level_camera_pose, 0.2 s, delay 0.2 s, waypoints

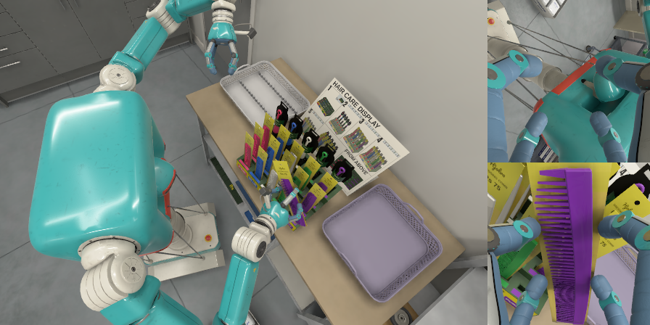R 167 698 244, 61 38 70, 73 10 -68, 61, tips 0 -37 122, 38 0 123, 0 37 123, -36 0 123. L -47 521 592, -1 71 -71, 70 -50 -51, 60, tips 0 37 123, 36 0 123, 0 -37 123, -36 0 123. Base. Camera 981, 3 89 46, 100 -4 0
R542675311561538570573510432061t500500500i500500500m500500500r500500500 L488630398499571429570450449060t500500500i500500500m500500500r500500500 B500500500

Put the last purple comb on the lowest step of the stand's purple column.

R549688305574515565549555432046t500523492i468498488m501470489r530498488 L488630398499571430570450449060i500500499r499500500 B499500500
